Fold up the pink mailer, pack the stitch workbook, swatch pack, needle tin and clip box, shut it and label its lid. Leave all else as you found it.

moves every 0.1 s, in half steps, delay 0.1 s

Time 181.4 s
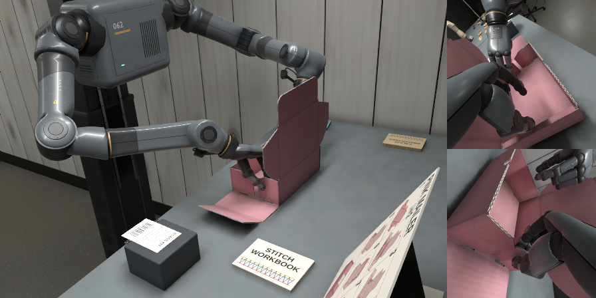C526 R513649488537588470578488562013t517532623i525561624m506562624r486560621e391596471 L533634529499600501559500581027t516484624i526423625m506456574r487460565e514582627

R495484497t500491500i501509500m500509500r499511500 L472554478r500500501
R493468500i501509500 L487568491t500501500r500500501
R492452504 L491572499
R489440502r500501500 L493566500
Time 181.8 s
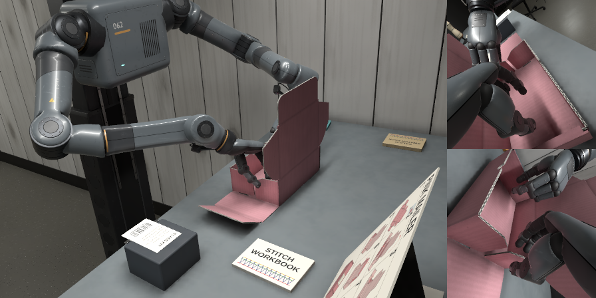C526 R511643488538588469578488562029t517524623i526569624m506570624r485571621e390594469 L529645526499600501559500581028t517485624i526423625m506456574r487460566e512586624

R487438498503498502500 L496550499
R482442487507494507500 L497528500
R477452474512490514500 L499512502
R470462459515488520500 L500504500
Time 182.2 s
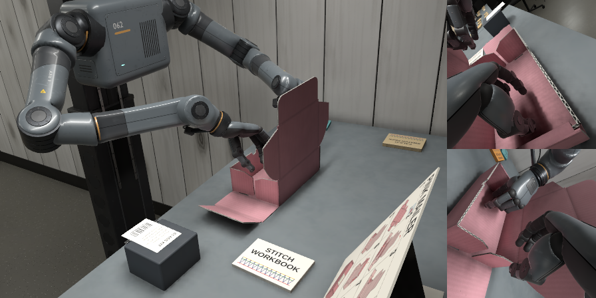C526 R507630486534591475576489564031t517523623i526570624m506571624r485571621e387582461 L528654526499600501559500581029t517485624i526423625m506456574r487460567e509590622

R467468450520486524500 L500502500
R465472446523484526500
R465470446523484526500
R467470450522484525500
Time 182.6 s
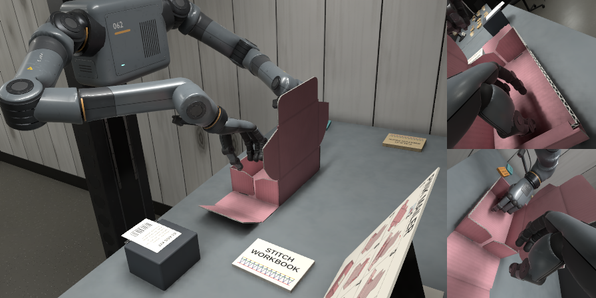C526 R499623475519598493570492571031t517523623i526570624m506571624r485571621e387566454 L528654526499600501559500581029t517485624i526423625m506456574r487460567e509590622

R469474457518486523500
R477480467515490518500
R486488478512492511500
R494496488
